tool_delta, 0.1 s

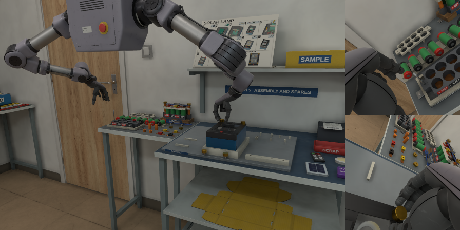R 234 323 1232, 1 100 0, -69 1 72, 26, tips 15 26 125, 22 68 125, 5 68 125, -11 40 66, -27 37 59. L -446 273 1557, 0 100 0, -48 0 -88, 96, tips 15 12 123, 26 -105 124, 5 -106 125, -16 -106 122, -40 -102 103. Base. Camera 451, -1 23 97, 100 3 0

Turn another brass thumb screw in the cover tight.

R500503498499500458499t500500500i500500500m500499500r500500500l500500500 L500500500t500500500 B500500500
